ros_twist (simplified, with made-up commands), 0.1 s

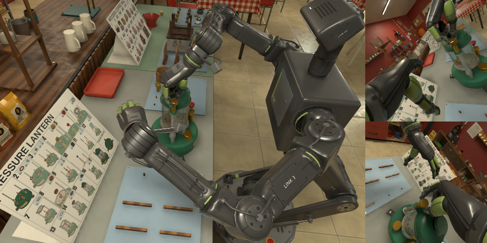R 470 76 275, 2 -1 -100, 90 43 2, 4, tips 2 33 125, 29 58 125, 6 45 69, -10 42 62, -22 41 56. L 564 188 244, 13 -35 -93, -36 85 -37, 96, tips 15 24 116, 21 -118 117, 4 -118 118, -12 -119 114, -28 -114 95. Base. Camera 411 702 808, 3 -71 -71, -99 -9 5

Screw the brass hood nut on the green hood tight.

right_twist: {linear: {x: 0.000, y: 0.000, z: 0.000}, angular: {x: 0.00, y: 0.00, z: 0.00}}
right_gripper: {position: 0.000}
right_thumb: {thumb_x: 0.013, thumb_y: 0.000, thumb_z: -0.003}
right_index: {index_x: -0.012, index_y: 0.004, index_z: -0.004}
right_middle: {middle_x: 0.000, middle_y: 0.000, middle_z: 0.000}
right_ring: {ring_x: 0.000, ring_y: 0.000, ring_z: 0.000}
right_little: {little_x: 0.000, little_y: 0.000, little_z: 0.000}
left_twist: {linear: {x: 0.000, y: 0.000, z: 0.000}, angular: {x: 0.00, y: 0.00, z: 0.00}}
left_gripper: {position: 0.096}
left_thumb: {thumb_x: 0.000, thumb_y: 0.000, thumb_z: 0.000}
left_index: {index_x: 0.000, index_y: 0.000, index_z: 0.000}
left_middle: {middle_x: 0.000, middle_y: 0.000, middle_z: 0.000}
left_ring: {ring_x: 0.000, ring_y: 0.000, ring_z: 0.000}
left_little: {little_x: 0.000, little_y: 0.000, little_z: 0.000}
cmd_vel: {linear: {x: 0.000, y: 0.000}, angular: {z: 0.00}}
